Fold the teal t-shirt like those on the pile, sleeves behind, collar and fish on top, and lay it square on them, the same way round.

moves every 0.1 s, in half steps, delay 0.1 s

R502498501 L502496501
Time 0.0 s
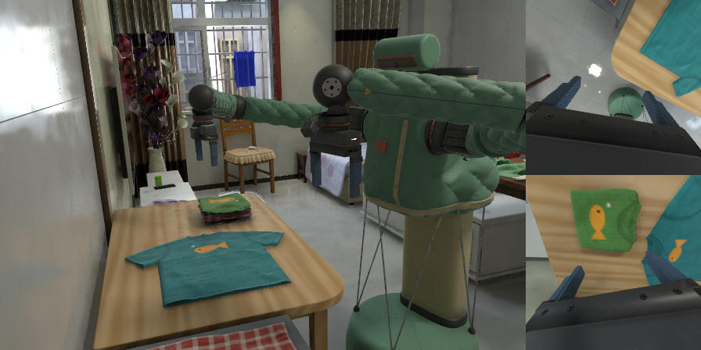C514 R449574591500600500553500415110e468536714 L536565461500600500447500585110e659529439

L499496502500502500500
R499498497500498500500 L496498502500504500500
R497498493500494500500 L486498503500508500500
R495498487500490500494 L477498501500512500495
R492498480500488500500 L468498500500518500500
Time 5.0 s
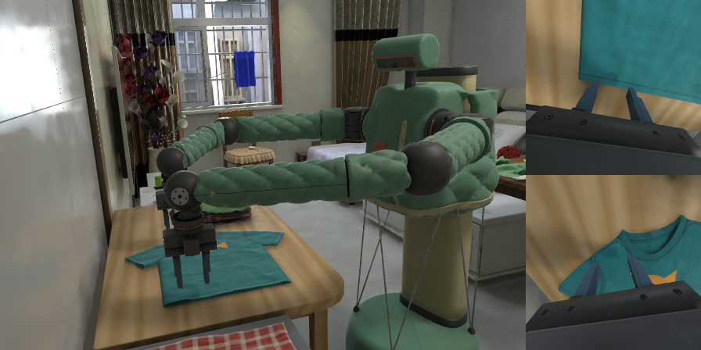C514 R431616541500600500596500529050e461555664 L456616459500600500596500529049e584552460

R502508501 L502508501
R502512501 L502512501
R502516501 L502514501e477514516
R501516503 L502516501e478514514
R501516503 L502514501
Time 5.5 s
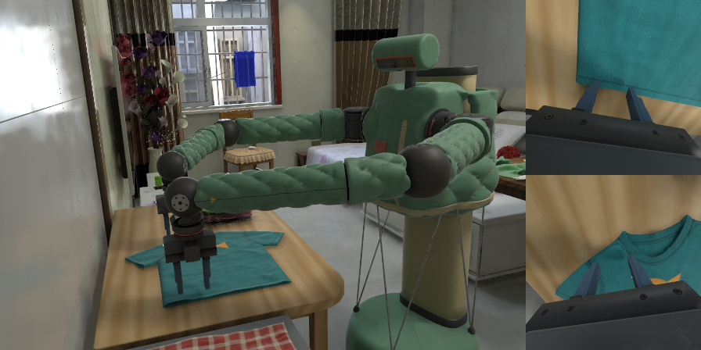C514 R431620541500600500596500529050e461556664 L456619459500600500596500529049e583553460

R501514503 L502516501
R502516501 L502516501
R500514500 L502514501
R502510501 L502510501
R502504501 L502506501
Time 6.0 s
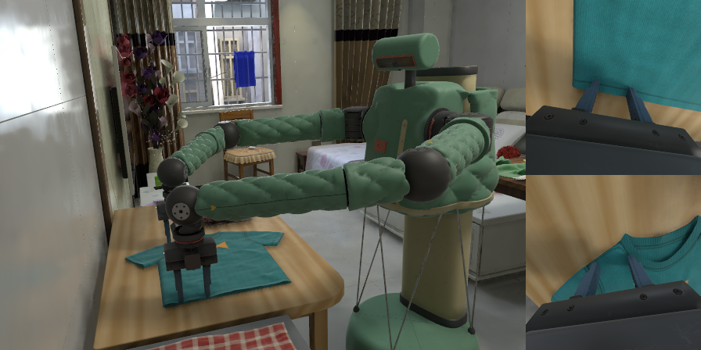C514 R430624541500600500596500529050e461559664 L456624459500600500596500529049e583555460

R502502501
R502502501
hold
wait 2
R502502501500500500494 L502502501500500500495
hold
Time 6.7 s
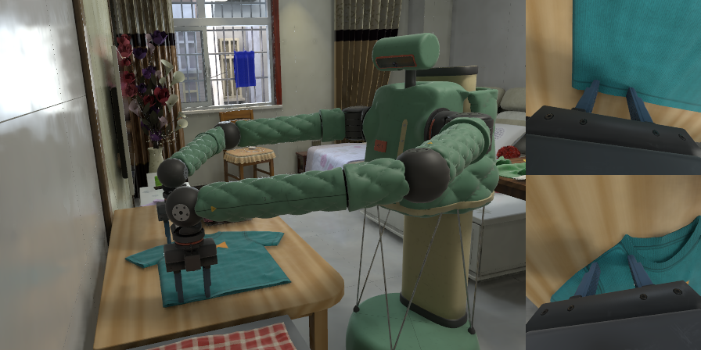C514 R431624541500600500596500529050e461559664 L456624459500600500596500529049e583556461

hold
hold
hold
hold
R502502501500500500494 L502502501500500500494
hold
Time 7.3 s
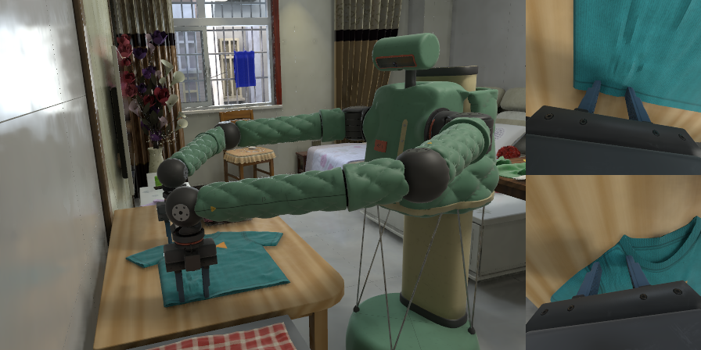C514 R431624541500600500596500529038e461559664 L455624459500600500596500529039e583556461

R501502503499500502497 L504500501500500500497
hold
R501500503500500500496 L503502499500498500497
R502502501
L502500501500500500497
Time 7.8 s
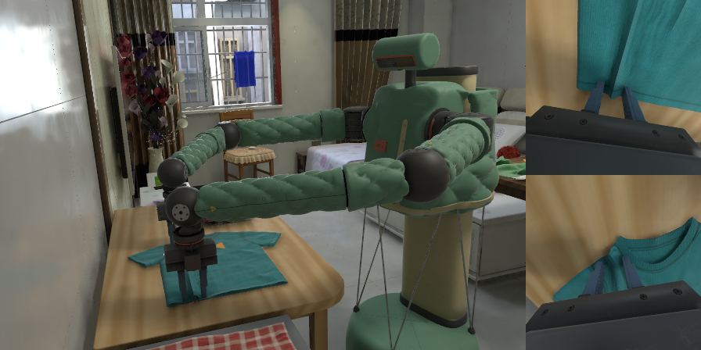C514 R431624541500600500596500529032e461559664 L456624459500600500595500530033e583556461

hold
R502502501500500500494 L503502499500500500496
hold
hold
hold
